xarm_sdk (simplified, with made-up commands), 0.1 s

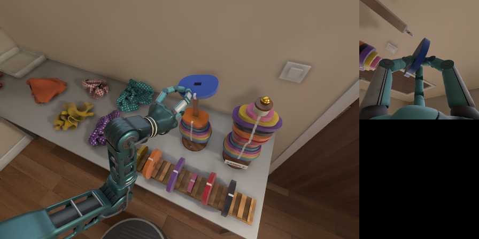R 614 -234 1285, 94 -34 7, -1 18 98, 13, tips 0 -20 152, 11 6 149, -11 6 150. Base. Camera 246 -358 1692, 53 22 -82, 30 -95 -6
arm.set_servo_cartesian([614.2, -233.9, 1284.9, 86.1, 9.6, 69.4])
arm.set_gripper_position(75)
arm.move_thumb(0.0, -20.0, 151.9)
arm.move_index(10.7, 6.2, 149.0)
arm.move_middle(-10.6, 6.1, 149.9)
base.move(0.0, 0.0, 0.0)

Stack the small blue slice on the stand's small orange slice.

arm.set_servo_cartesian([653.0, -220.5, 1280.0, 88.9, 3.5, 64.0])
arm.set_gripper_position(0)
arm.move_thumb(0.0, -4.2, 144.8)
arm.move_index(-0.1, -0.2, 142.6)
arm.move_middle(2.4, -1.4, 141.2)
